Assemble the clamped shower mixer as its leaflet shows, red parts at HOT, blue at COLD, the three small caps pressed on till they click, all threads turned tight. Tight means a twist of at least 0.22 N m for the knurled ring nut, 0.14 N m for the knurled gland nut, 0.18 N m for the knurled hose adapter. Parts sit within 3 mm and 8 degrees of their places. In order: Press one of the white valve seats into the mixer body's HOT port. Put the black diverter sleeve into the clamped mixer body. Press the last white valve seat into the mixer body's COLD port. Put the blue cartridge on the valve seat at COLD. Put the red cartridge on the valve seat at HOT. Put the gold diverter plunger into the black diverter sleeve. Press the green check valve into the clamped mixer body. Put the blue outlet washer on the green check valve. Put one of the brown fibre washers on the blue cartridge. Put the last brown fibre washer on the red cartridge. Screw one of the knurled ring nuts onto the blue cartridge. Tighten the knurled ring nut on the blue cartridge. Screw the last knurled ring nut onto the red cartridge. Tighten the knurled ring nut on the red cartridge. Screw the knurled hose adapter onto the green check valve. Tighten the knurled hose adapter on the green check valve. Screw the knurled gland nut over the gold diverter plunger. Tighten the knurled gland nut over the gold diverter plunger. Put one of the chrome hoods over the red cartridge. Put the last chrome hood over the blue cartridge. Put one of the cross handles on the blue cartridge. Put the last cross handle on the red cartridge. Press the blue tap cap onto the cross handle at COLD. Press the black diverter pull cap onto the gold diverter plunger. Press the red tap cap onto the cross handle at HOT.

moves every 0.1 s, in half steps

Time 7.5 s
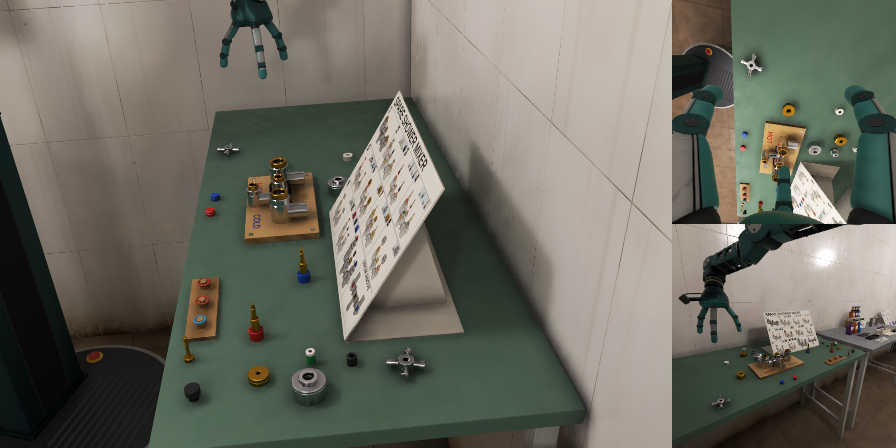C530 R450614638500600500597500474148t500416653i573542653m427542653e410536606

hold
R499512498t500506500i495497500m505497500
R498528497t500512500i490494500m510494500
R497544495499494498500t500511500i490494500m510494500e489566498
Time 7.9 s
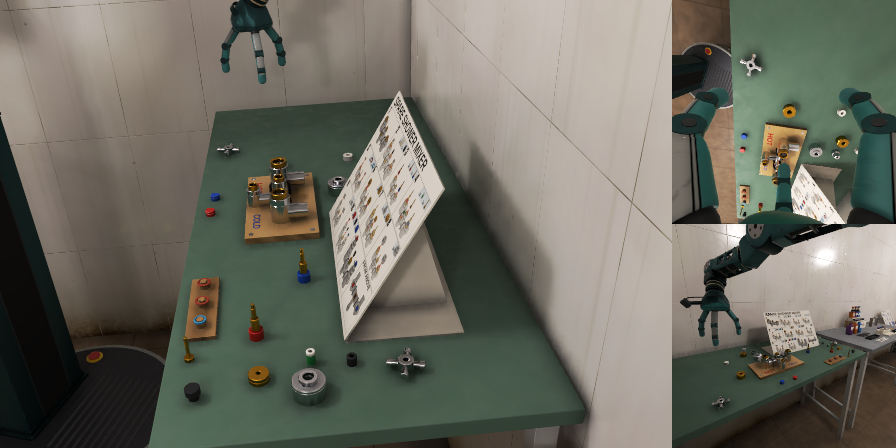C530 R449618637500600500597500475134t500425653i565538653m435538653e410539605

R497536495498490497500t500509500i491495500m509495500e487568499
R496520498t500506500i491495500m509495500
R498504501499498498500t500505500i491495500m509495500
Rt500505500i491495500m509495500
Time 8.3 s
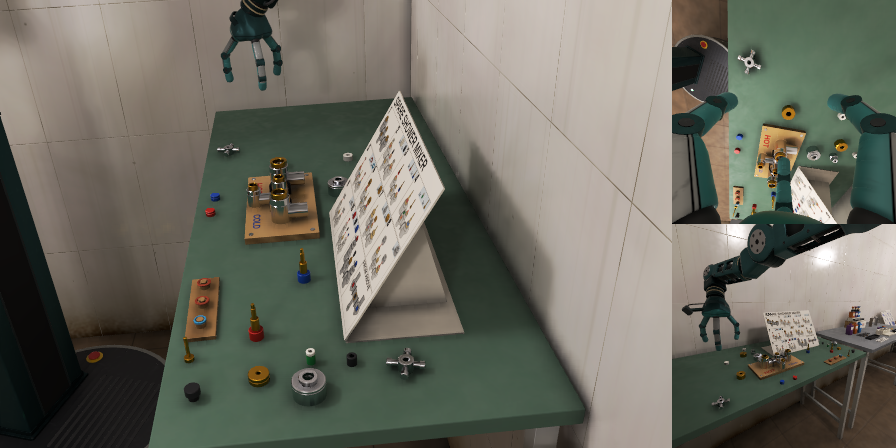C530 R449622637501600498598498479112t500433653i555532653m445532653e408548605

Rt500507500i491495500m509495500
Rt500508500i490495500m509495500
Rt500508500i490494500m510494500
Rt500508500i490494500m510494500
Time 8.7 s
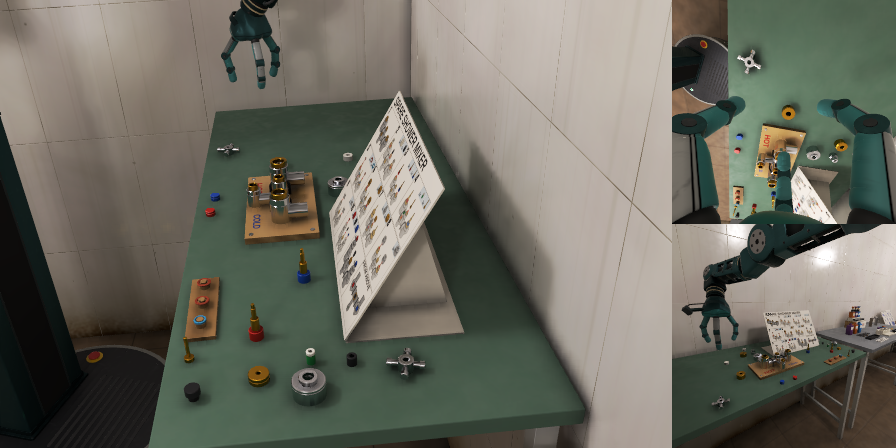C530 R449622637502600498598498479089t500442653i544525653m456525653e408548605

Rt500508500i490494500m510494500
Rt500508500i490494500m510494500
Rt500508500i489494500m511494500
Rt500511500i489494500m511494500
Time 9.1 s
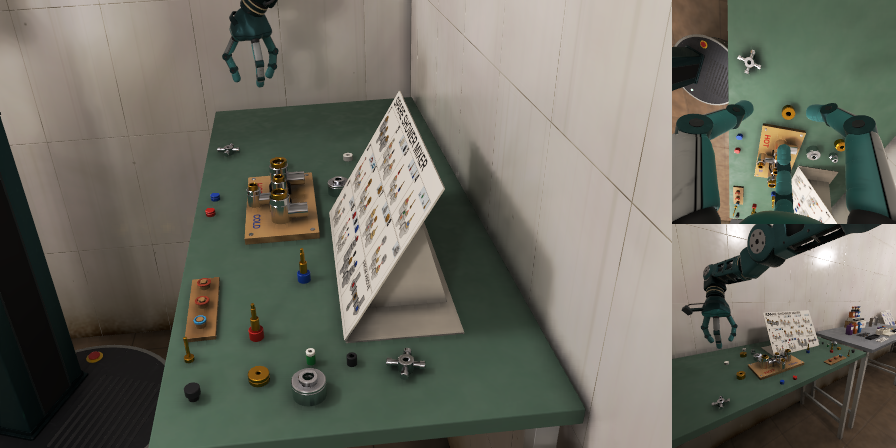C530 R449622637502600498598498479064t500452653i532518653m468518653e408548605

Rt500512500i490494500m510494500
Rt500513500i495497500m505497500
Rt500513499i496498499m504498499
Rt500504499i495497498m505497498
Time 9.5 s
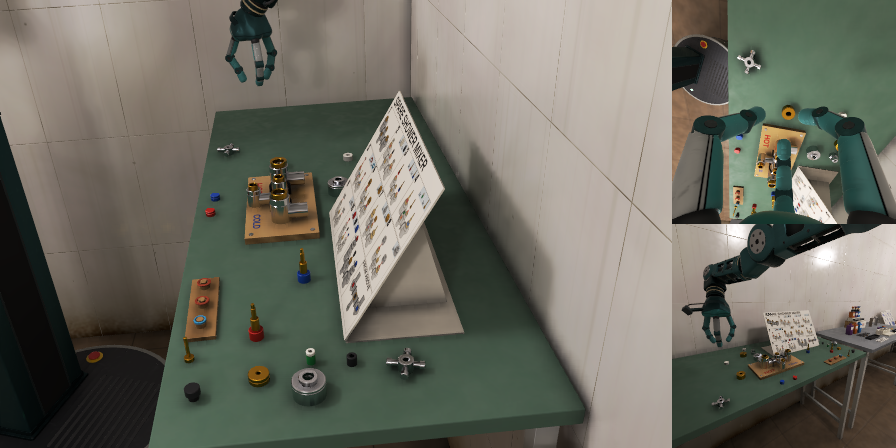C530 R449622637502600498598498479042t500468653i524514653m475514653e408548605

Rt500511496i483490493m517490493
Rt500504500i499500500m501500500
Rt500503501
Rt500499502i509505503
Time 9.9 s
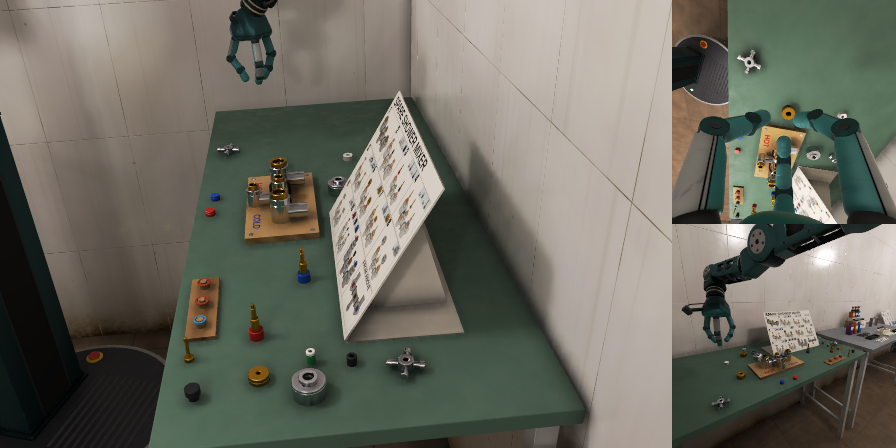C530 R449622637502600498598498479033t500473652i520512651m479512651e408548605

R501508494503482498500t500500501e504486502
R502518486505458494500t500501500i502501501e507484503
R504524482504442492500e496494505
R503524483501436492500e494498509
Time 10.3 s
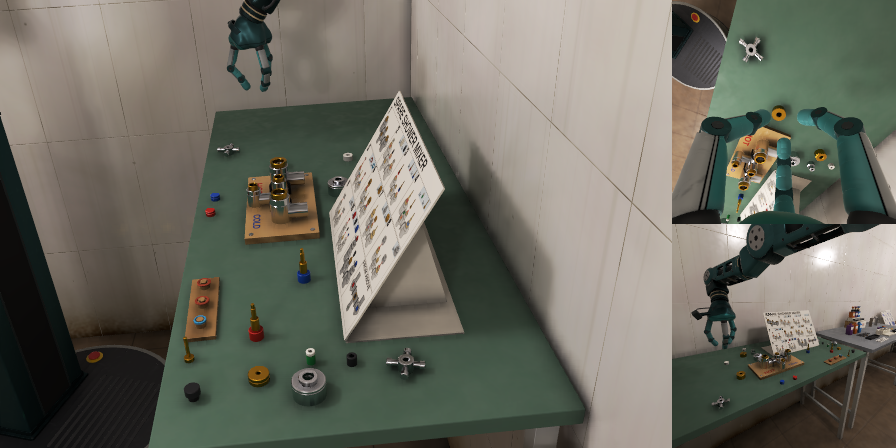C530 R450626634506600503599494511037t500473652i524514653m477513652e408546606

R504522485499432491500e494502512
R505520487497430492500e489504513
R502522489497430495500e489514513
R502520489496432498500
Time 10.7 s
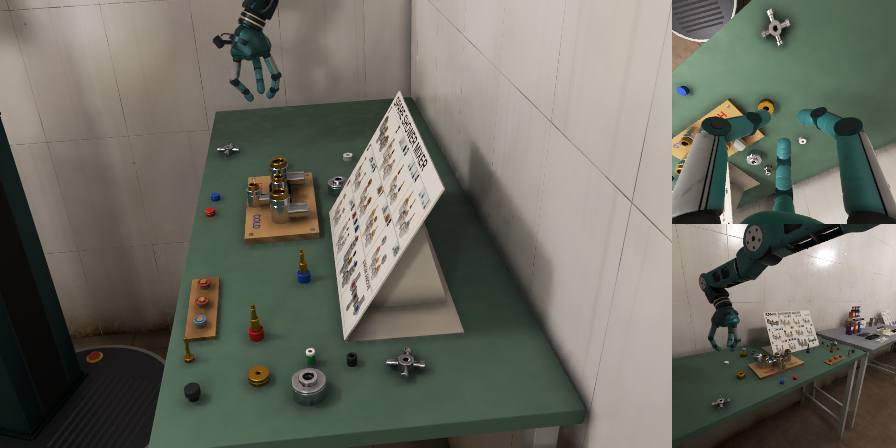C530 R451630632508600505584490554037t500473652i524514653m477513652e407547608

R504520488494432499500
R505520489493430500500
R506520491491430501500e479540508
R505522489492432503500e477556502
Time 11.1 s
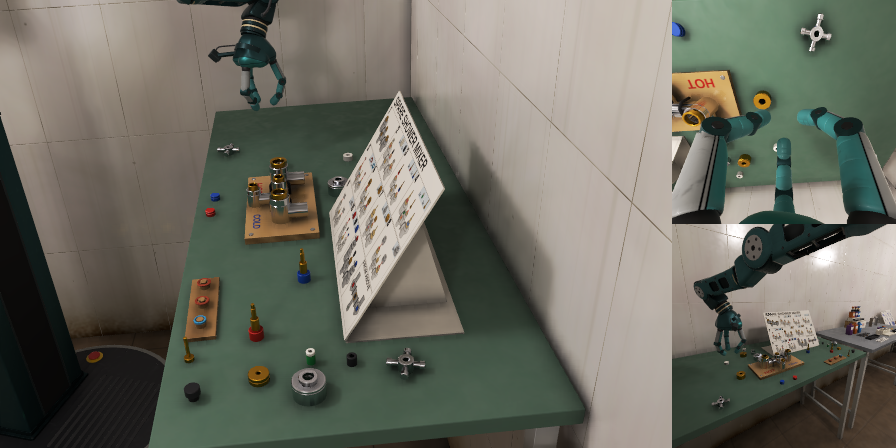C530 R452635629505600504540495591037t500473652i524514653m477513652e404553610

R505524487493432505500e473562497
R506526484492432503500
R507530483492432503500
R506534481497430502500
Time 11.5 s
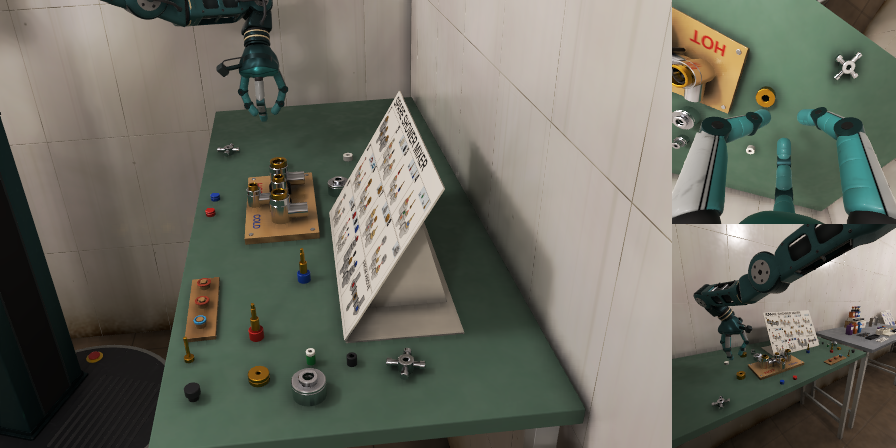C530 R453641625500600500490500600037t500473652i524514653m477513652e398567609

R508536480498430501500
R507540475499432498500
R509542474502432499500
R508544473502430499500
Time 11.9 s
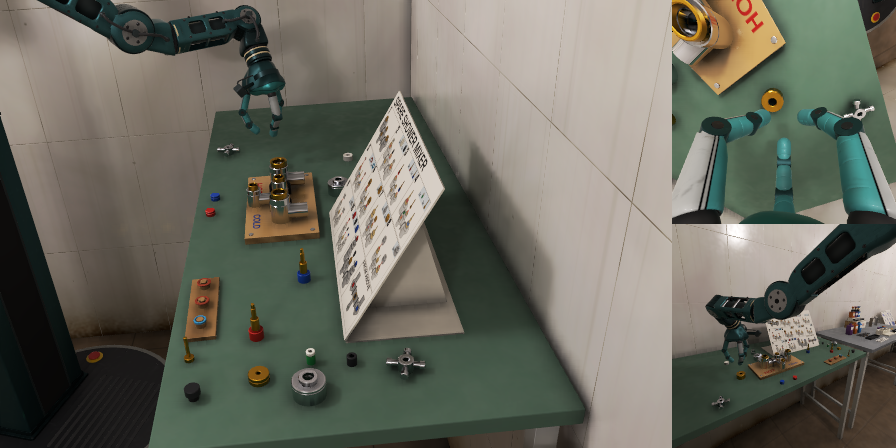C530 R455650620500600500442500582037t500473652i524514653m477513652e389582602

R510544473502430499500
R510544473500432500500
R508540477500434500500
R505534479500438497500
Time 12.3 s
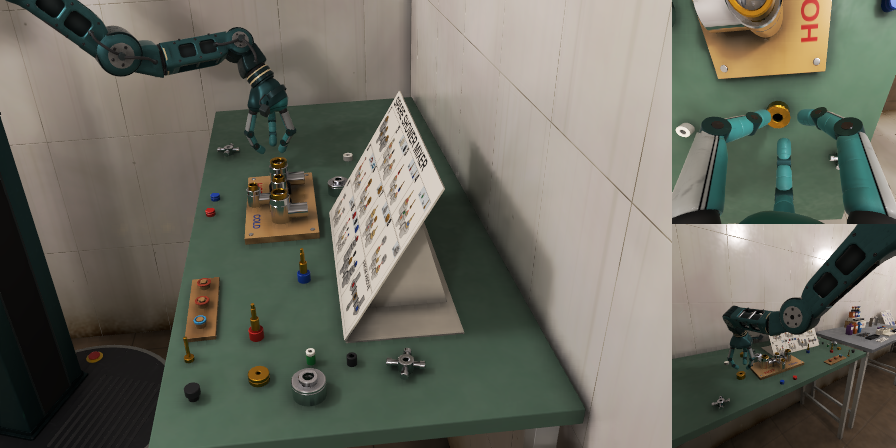C530 R457658615499600500410499543037t500473652i523514653m477513652e384592594

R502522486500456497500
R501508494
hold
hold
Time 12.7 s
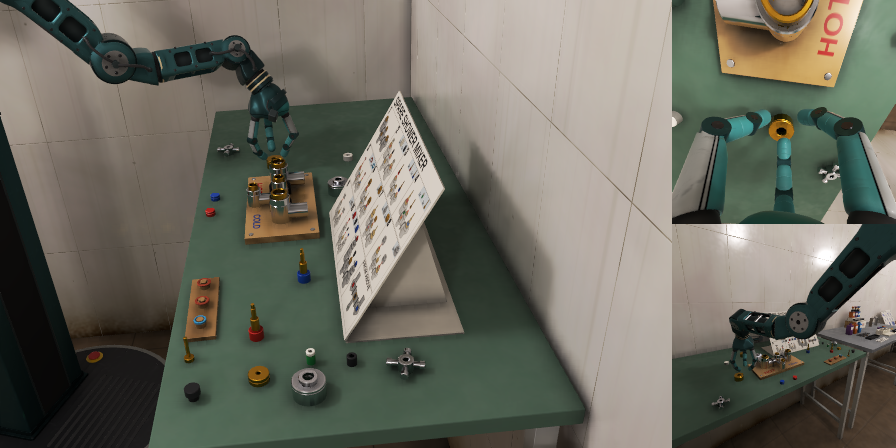C530 R457660614500600500405500530037t500473652i523514653m477513652e381595591

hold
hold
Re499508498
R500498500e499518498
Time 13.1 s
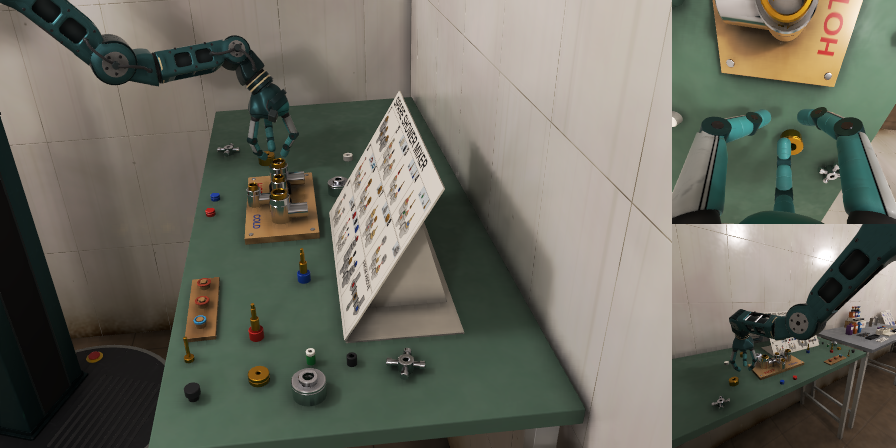C530 R457660614500600500405500531037t500473652i523514653m477513652e381595591

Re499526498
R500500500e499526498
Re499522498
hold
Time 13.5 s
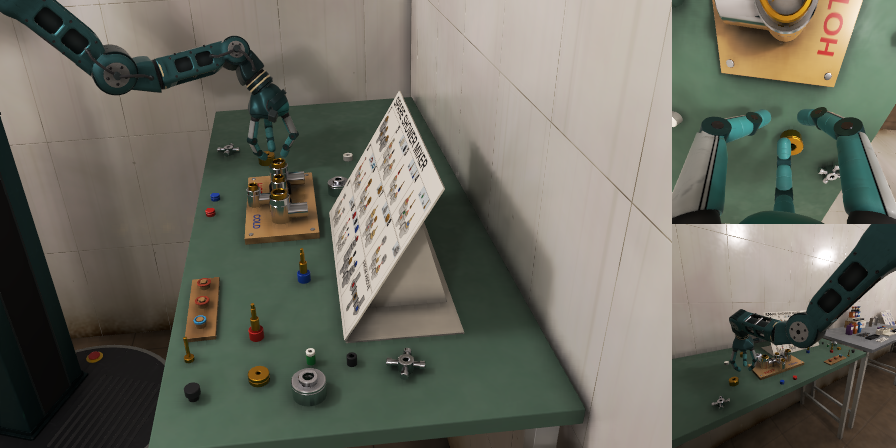C530 R457660614501600500405501531037t500473652i523514653m477513652e380600590

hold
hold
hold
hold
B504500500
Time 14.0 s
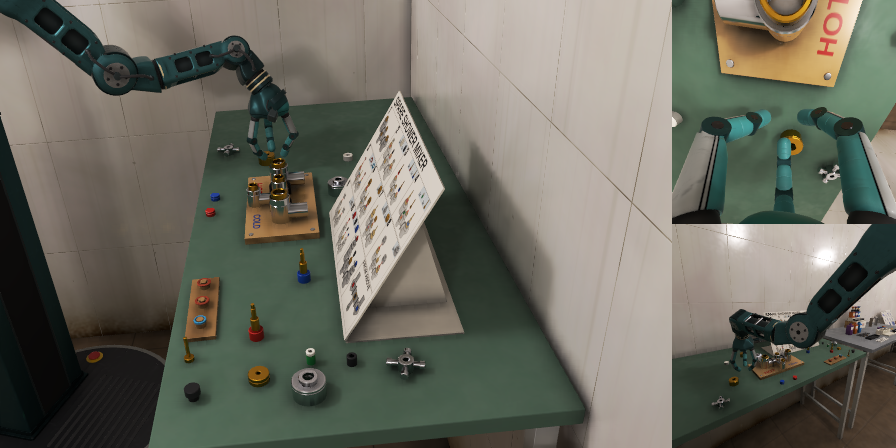C530 R457660614500600500405500531037t500473652i523514653m477513652e381601590

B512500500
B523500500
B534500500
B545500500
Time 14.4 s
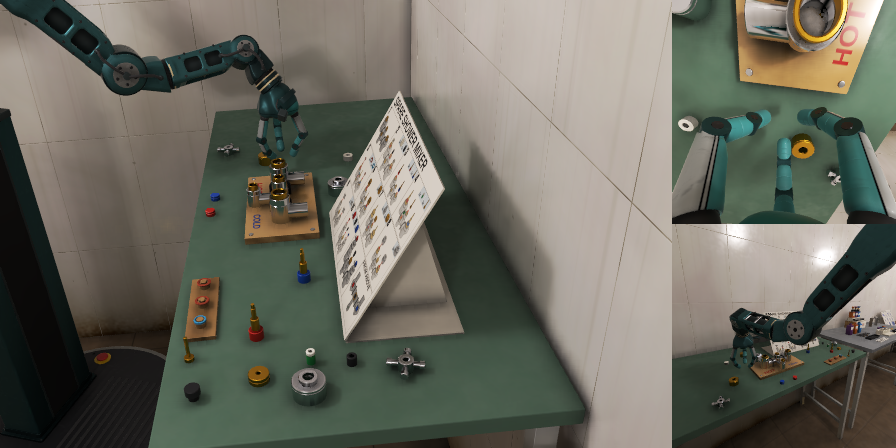C530 R465660612501600500405501531037t500473652i523514653m477513652e389601588

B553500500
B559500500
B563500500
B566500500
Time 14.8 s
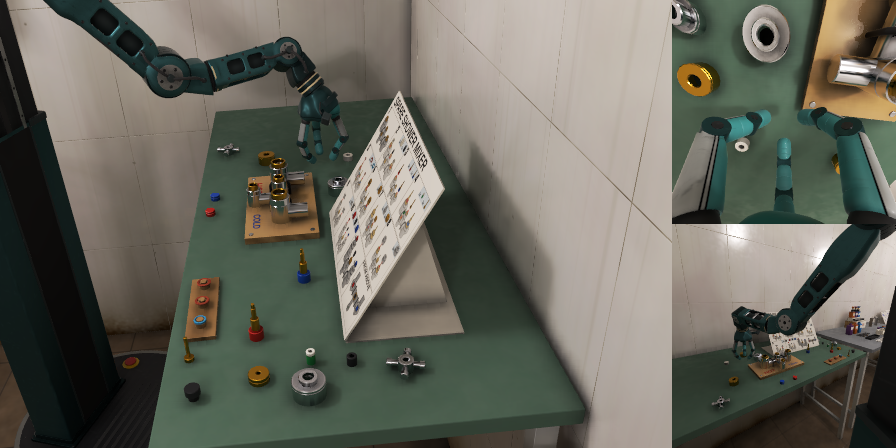C530 R486660606500600500405500531037t500473652i523514653m477513652e413601582

B567500501
B566500501
B562500500
B557500500
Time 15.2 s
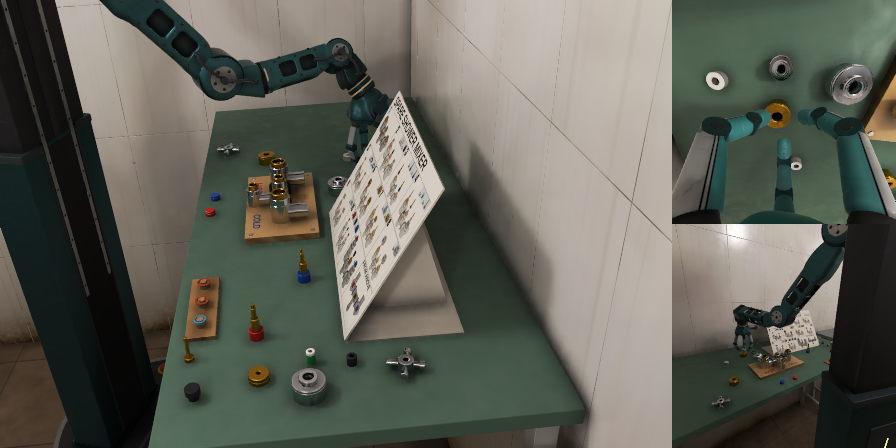C530 R514660599500600500405500530037t500473652i523514653m477513652e441601575

B550500500
B542500500
B532500500
B521500500
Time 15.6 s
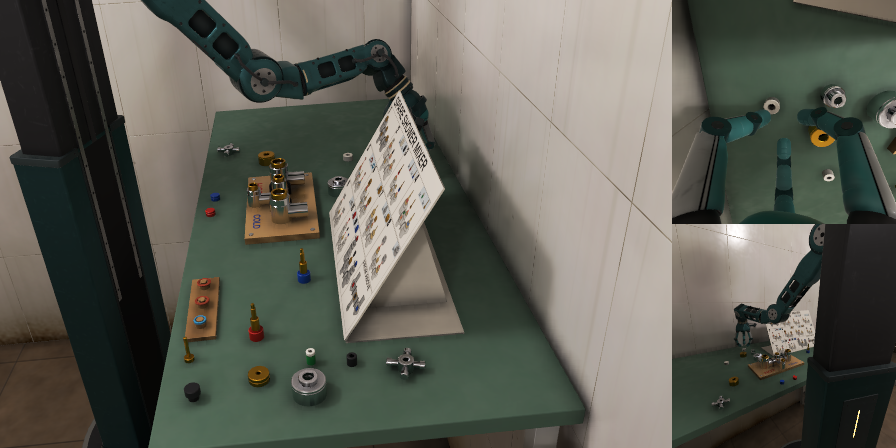C530 R536661593500600500405500530037t500473652i523514653m477513652e459601570

B509500500
hold
hold
R500510500 B500500500
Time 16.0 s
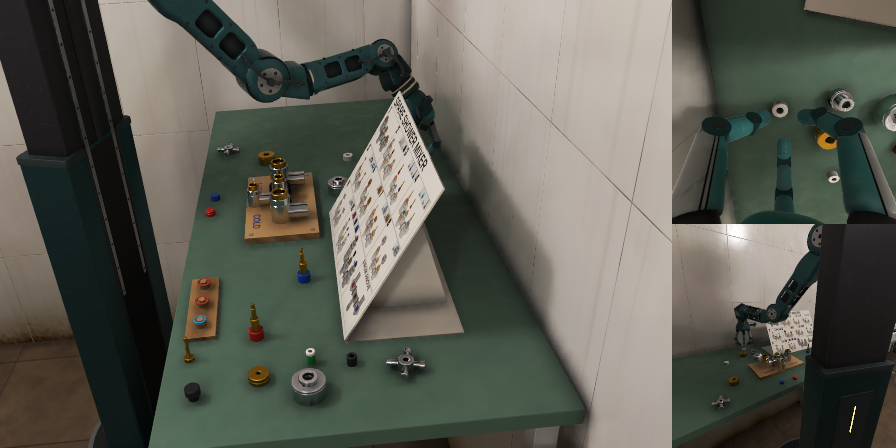C530 R537660593500600500405500530037t500473652i523514653m477513652e461601569

R508528497
R509538496
R503538498
R497530500
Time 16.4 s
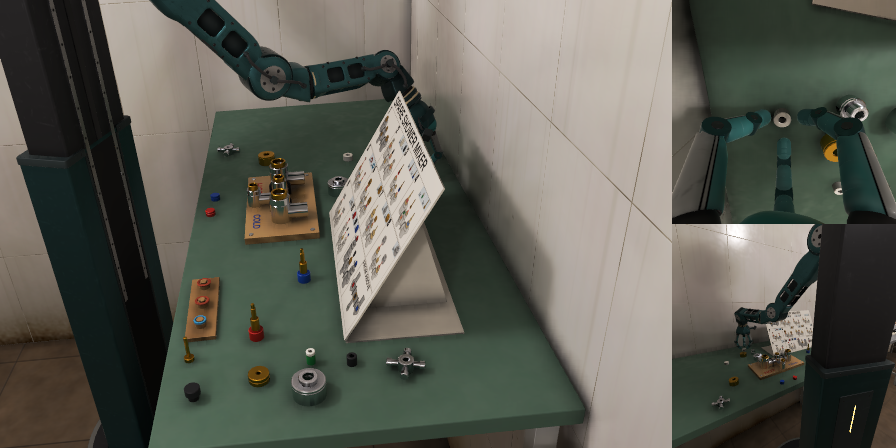C530 R539667592500600500405500530037t500473652i523514653m477513652e462600570

R496518501
R498508501
hold
hold
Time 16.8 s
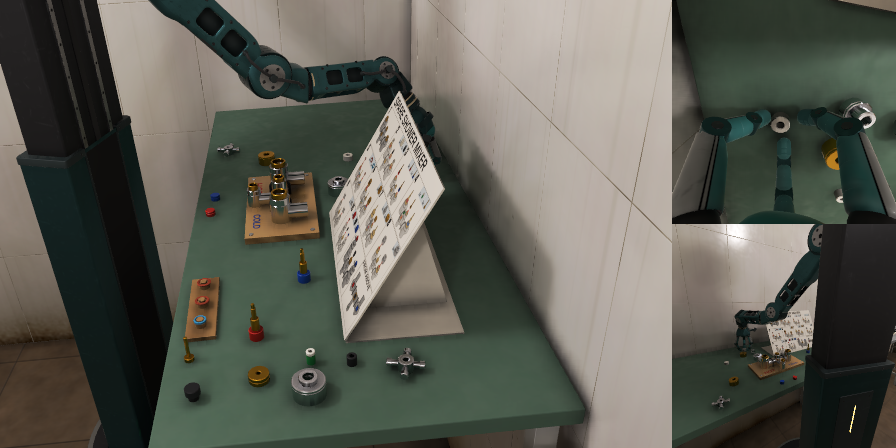C530 R538670592500600500405500530037t500473652i523514653m477513652e463599570

hold
Rt500503500i497498500m502499500
Rt500505500i495497500m504498500
hold
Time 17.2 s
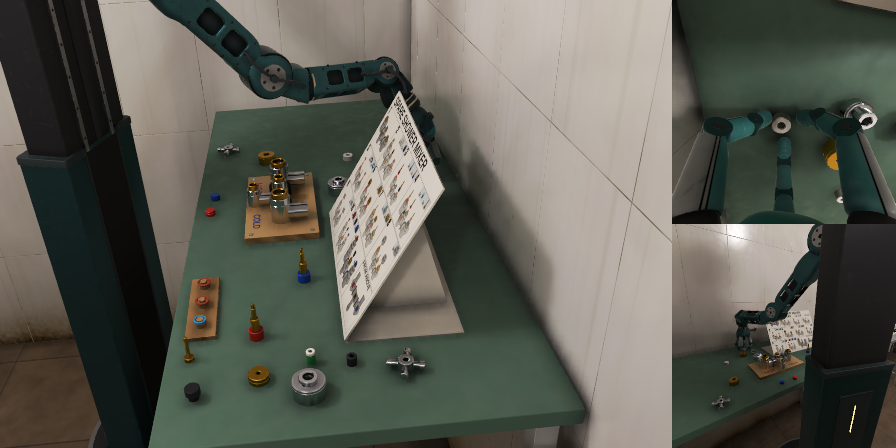C530 R538670592500600500405500530032t500476652i521512653m479512652e463599570

Rt500505500i495497499m504498500
Rt500505500i495497499m504498500
Rt500505500i495497500m504498500
Rt500505500m504498500
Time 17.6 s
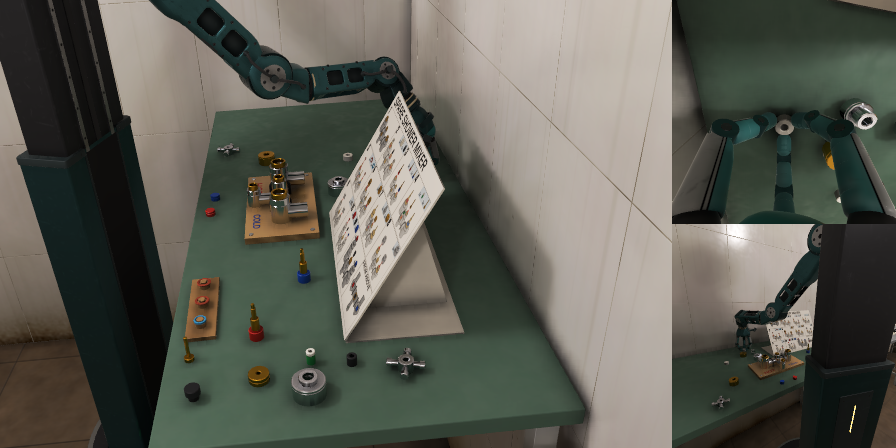C530 R538670592500600500405500530021t500482652i516509652m483510652e463599570

Rt500501500i500500501m501500500
Rt500503498i496498497m504498498
Rt500506497i491495495m508495496
R500498500t500509496i489494494m511494494
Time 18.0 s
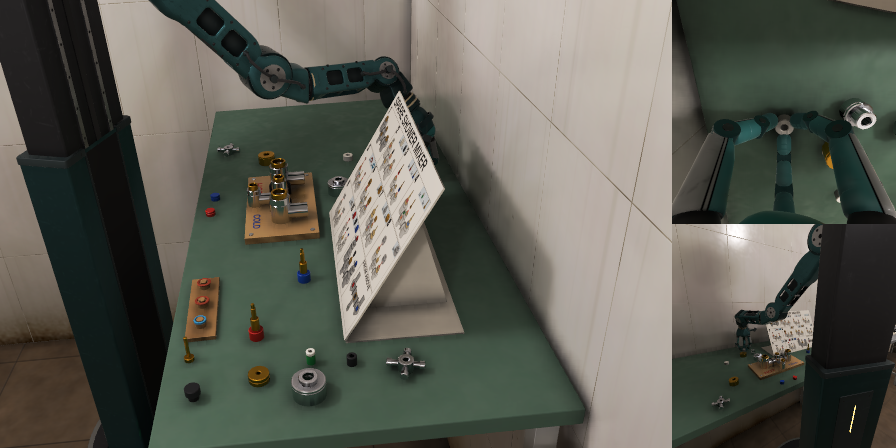C530 R538670592500600500405500530019t500483652i515509652m484509652e463599570

R497484500
R489470498t500507497
R466464497500502500500
R440464496500504500500
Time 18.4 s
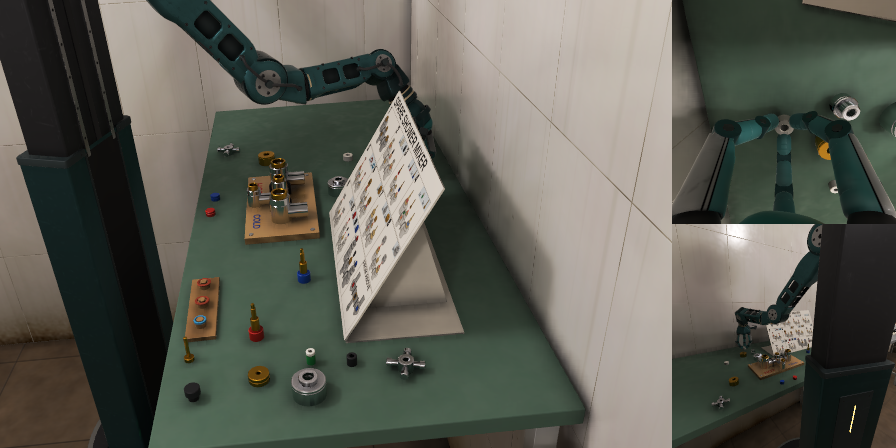C530 R535665592501600500405501531017t500484652i514508652m484509652e459602568

R412466494500504500500
R391470492498506501500
R380472490498506501500
R378472491500506503500
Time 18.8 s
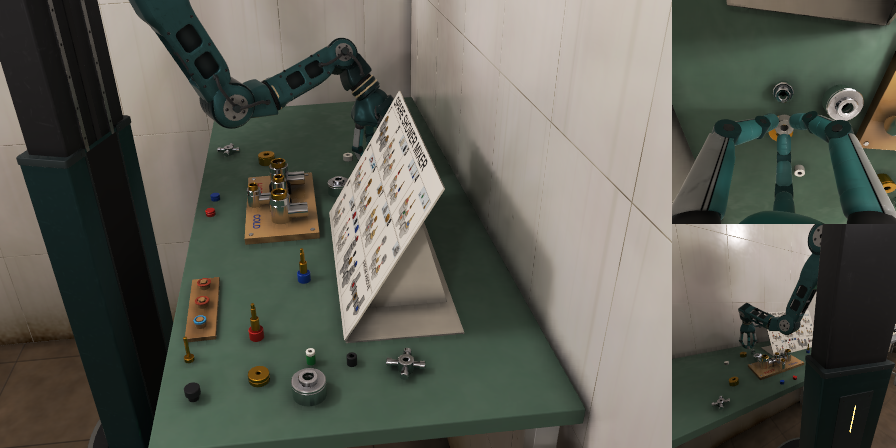C530 R513658590502600500406501535017t500484652i514508652m484509652e441612563

R378472491
R378470491500502503500
R377470489
R378472491500498503500
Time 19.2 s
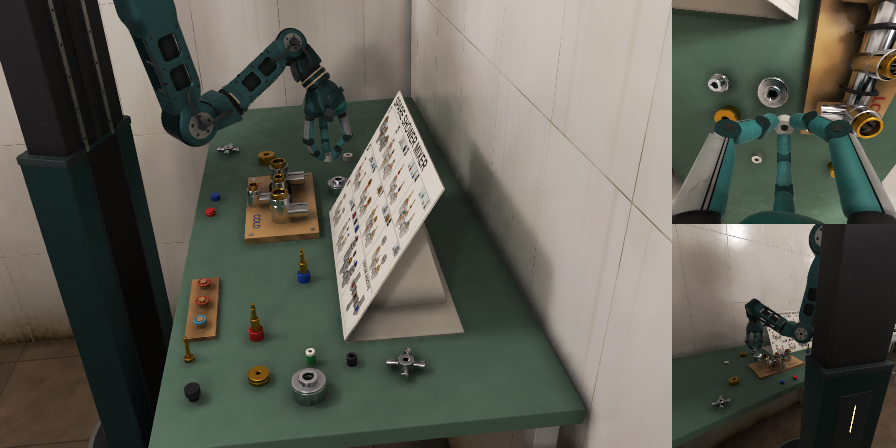C530 R487651588501600500407501537017t500484652i514508652m484509652e423617554

R388478491500496503500
R403484491500494503500
R427492493500494503500
R450500496500494503500
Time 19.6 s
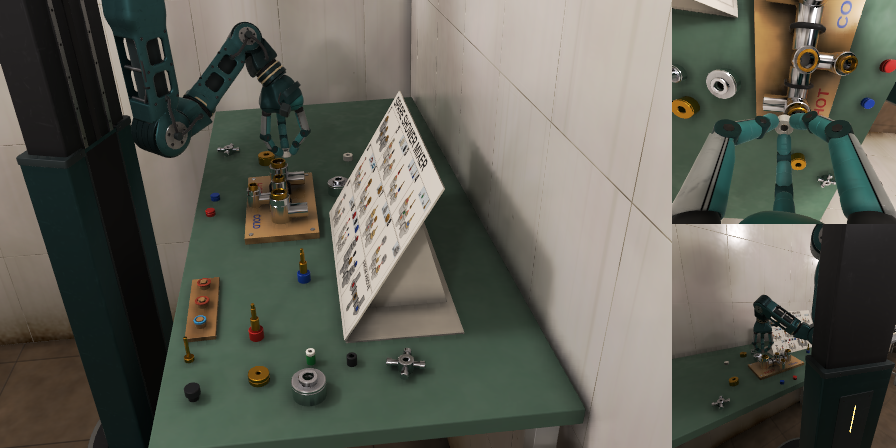C530 R466647586501600500406501533017t500484652i514508652m484509652e413618545

R476504500
R491502501
hold
hold
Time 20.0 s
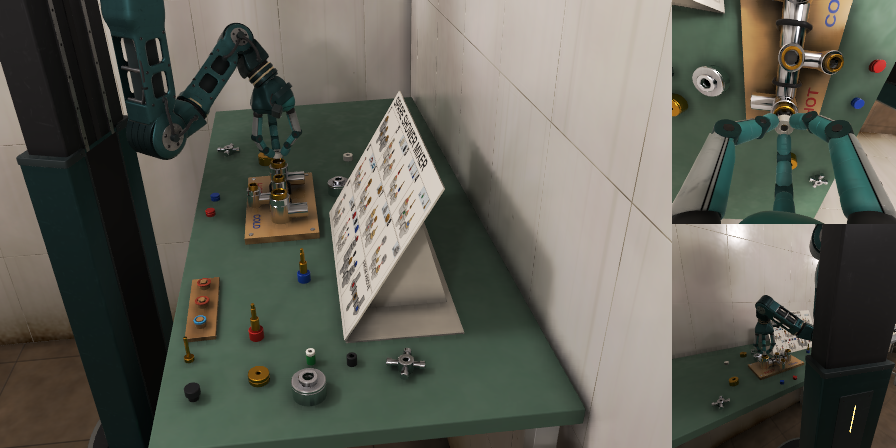C530 R463647586500600500405500532017t500484652i514508652m484509652e412618543

R500502497503500500500
R499506496506500498500
R499508496
R500510497
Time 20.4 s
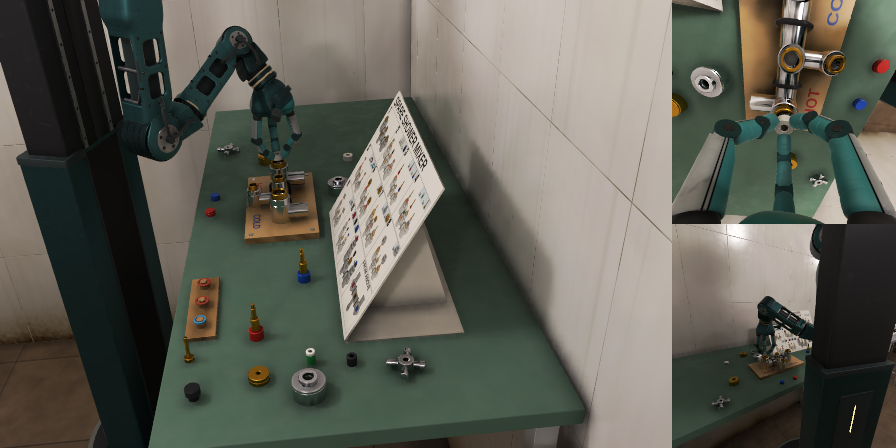C530 R463649586501600503405500532017t500484652i514508652m484509652e410618541

R500510500
R501510502
R501510502
R500508500
